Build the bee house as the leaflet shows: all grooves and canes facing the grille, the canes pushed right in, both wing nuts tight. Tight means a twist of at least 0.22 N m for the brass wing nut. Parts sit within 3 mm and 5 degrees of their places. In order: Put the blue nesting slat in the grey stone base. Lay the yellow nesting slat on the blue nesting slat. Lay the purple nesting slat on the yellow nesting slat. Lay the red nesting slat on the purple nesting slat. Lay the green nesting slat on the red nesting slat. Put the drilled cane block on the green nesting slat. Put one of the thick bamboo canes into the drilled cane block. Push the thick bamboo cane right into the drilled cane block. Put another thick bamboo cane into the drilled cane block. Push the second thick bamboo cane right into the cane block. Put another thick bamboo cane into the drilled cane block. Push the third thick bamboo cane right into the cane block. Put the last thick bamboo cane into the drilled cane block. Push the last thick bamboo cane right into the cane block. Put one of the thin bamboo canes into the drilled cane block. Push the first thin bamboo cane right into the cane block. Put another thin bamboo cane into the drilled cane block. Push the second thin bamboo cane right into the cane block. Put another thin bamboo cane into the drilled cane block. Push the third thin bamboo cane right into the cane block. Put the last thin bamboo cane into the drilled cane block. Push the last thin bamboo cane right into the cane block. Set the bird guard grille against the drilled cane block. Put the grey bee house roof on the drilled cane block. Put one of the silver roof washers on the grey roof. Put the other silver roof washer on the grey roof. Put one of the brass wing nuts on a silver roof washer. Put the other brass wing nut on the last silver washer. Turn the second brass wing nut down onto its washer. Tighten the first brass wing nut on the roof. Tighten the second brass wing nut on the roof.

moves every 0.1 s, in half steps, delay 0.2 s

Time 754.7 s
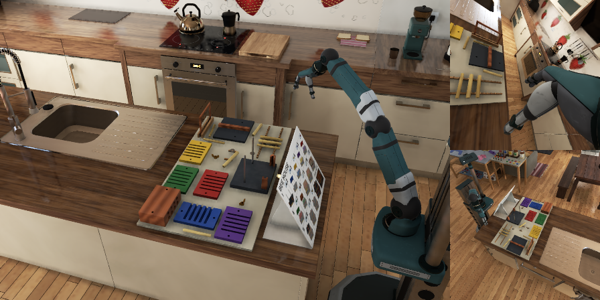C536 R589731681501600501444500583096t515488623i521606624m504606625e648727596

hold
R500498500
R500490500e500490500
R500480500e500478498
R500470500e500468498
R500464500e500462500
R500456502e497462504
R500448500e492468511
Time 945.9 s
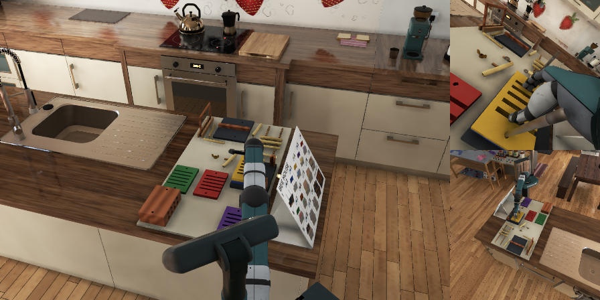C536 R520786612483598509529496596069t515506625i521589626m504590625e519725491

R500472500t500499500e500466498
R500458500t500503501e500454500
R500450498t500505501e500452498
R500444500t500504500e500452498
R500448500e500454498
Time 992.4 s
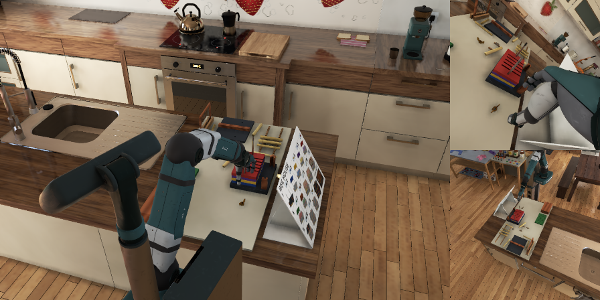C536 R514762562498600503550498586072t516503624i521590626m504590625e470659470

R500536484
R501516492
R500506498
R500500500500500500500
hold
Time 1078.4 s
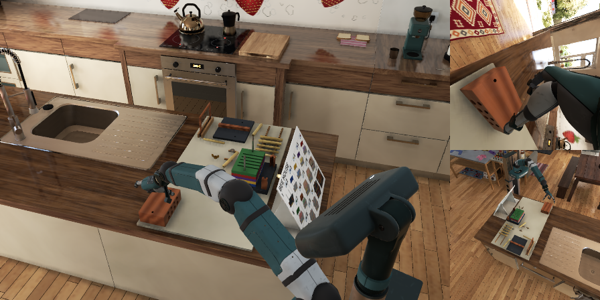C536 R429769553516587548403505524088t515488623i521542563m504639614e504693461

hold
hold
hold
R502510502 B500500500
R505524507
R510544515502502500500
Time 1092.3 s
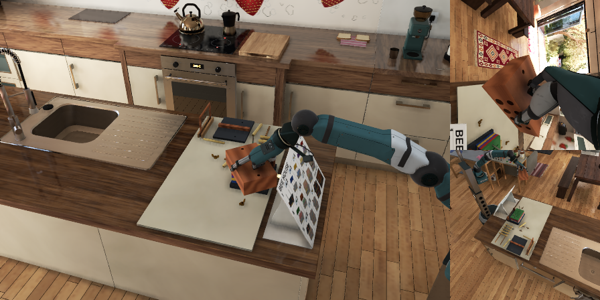C536 R524704508490587548406507468062t503509625i521542562m500629619e635678470

B470499516
R500498498 B477499512
B485500507
B492500503
B498500498
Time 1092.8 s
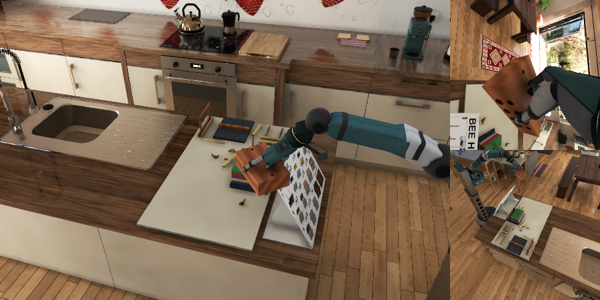C536 R532704509487587547408507462062t503509625i521542562m500629619e647678478

R498498498 B501500488
B501500474
R501498504 B500500459
B500500447
R502496502 B500500437
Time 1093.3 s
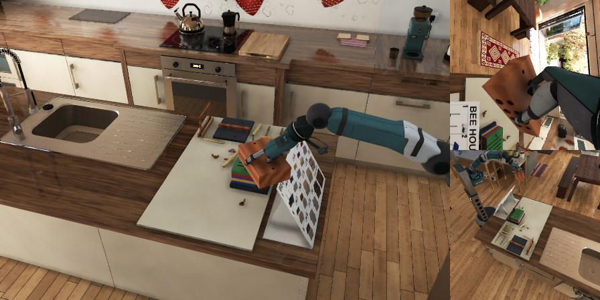C536 R535704520490587548406507467062t503509625i521542562m500629619e648678483

B500500431
R502498500 B500500427
B500500427
R502496500 B499500428
B499500434
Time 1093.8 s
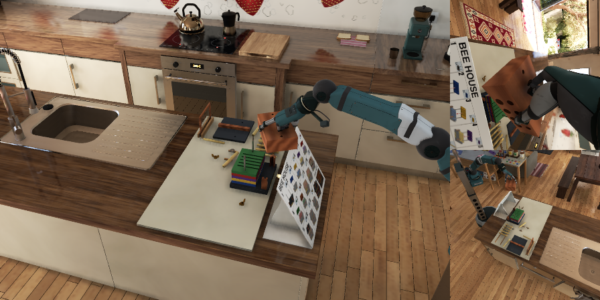C536 R551704565502587549401507491062t503509625i521542562m500629619e652678500

B500500442
R500496498 B500500453
R499498496 B500500467
R499498496 B500500481
B502500493
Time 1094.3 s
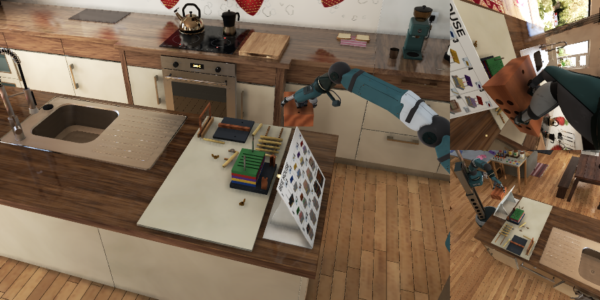C536 R573704598512587548401507512062t503509625i521542562m500629619e659678516

R499496496 B510500497
B523499496
B536499493
B547500493
B556500491
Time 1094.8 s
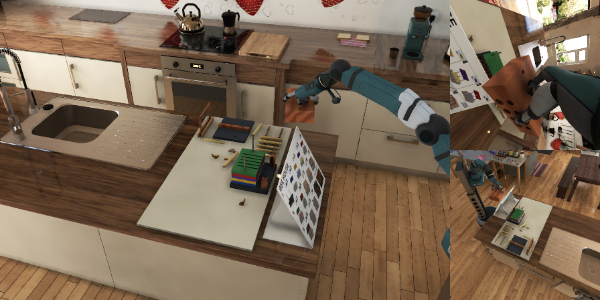C536 R575704604514587547402507517062t503509625i521542562m500629619e657678517

B561499487
B563499485
B561499487
B555499488
B547500489
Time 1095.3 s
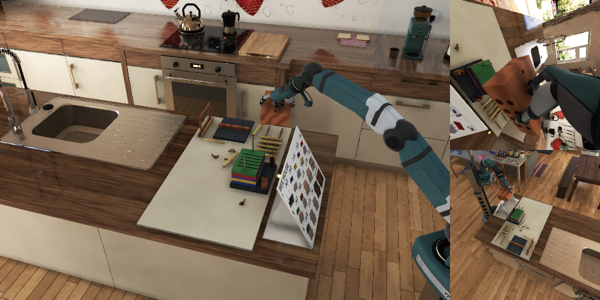C536 R549704600516587546403507521062t503509625i521542562m500629619e630678510

B536500492
R504496501 B524500494
hold
hold
hold
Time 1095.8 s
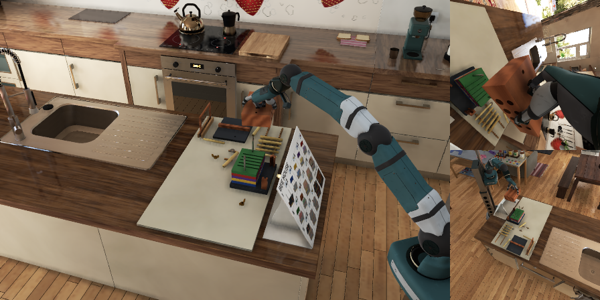C536 R534704599518587546403507524062t503509625i521542562m500629619e610678506

hold
hold
hold
hold
hold
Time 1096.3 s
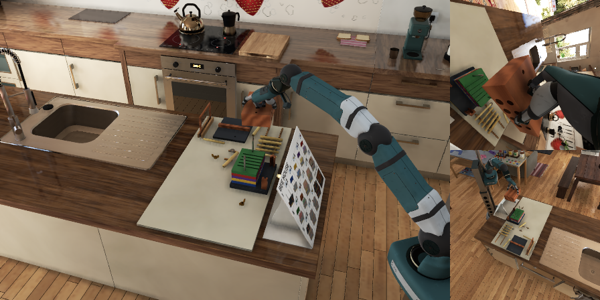C536 R534704599518587546403507524062t503509625i521542562m500629619e610678506

hold
R498508502
R496522503500502502500
R491546509
R484566512499504504500
